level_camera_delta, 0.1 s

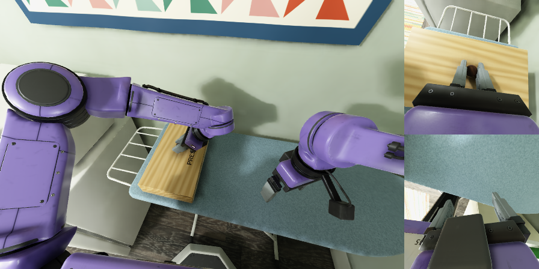R 213 391 157, 0 100 0, 95 0 30, 92. L -87 439 338, -64 75 15, 21 -1 98, 25. Base. Camera 1402, 0 74 67, 100 0 0

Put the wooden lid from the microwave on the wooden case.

R500500500 L500508500500500500475 B500500500
